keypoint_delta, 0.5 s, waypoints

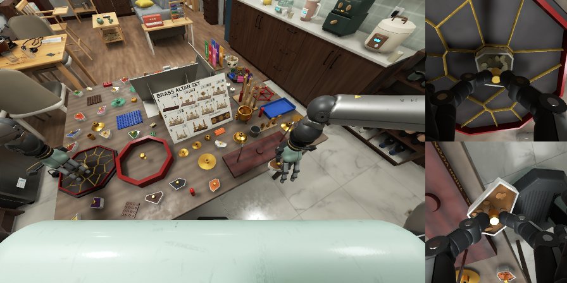R 304 584 277, 1 100 -3, 16 -3 -99, 8, tips 0 -16 144, 23 77 145, 0 10 147, -23 77 145. L -697 664 295, -2 100 3, -84 -3 55, 8, tips 0 14 145, 23 -81 144, 0 -12 146, -23 -81 144. Base. Head 0 56. Camera 725, 0 83 56, 100 0 0

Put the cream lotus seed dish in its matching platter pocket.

R500500500501499492498499508t500510496i500500500m500484493r500500500 L500500500496500503504500498t500502500i500499500m500498499r500499500 B500500500 E501499
